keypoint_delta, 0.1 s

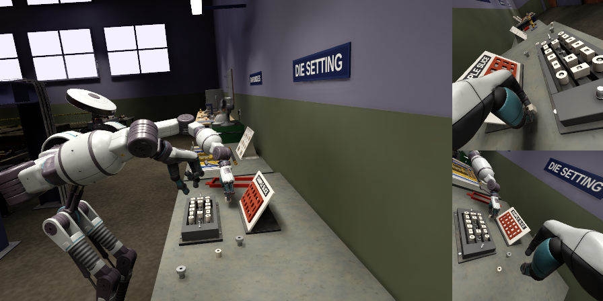R -144 314 900, 14 98 14, 70 -20 69, 9, tips 21 37 153, 24 80 155, 8 54 93. L -34 588 1460, 1 100 -4, -32 5 95, 1, tips 21 -41 153, 24 -72 154, 9 -54 85. Base. Camera 1497, -2 22 98, 100 8 0

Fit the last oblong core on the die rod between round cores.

R500500499497502498503500504t500500500i499499500m500501500 L483472460500500497497500505t502487497i502511496m500500497 B500500500
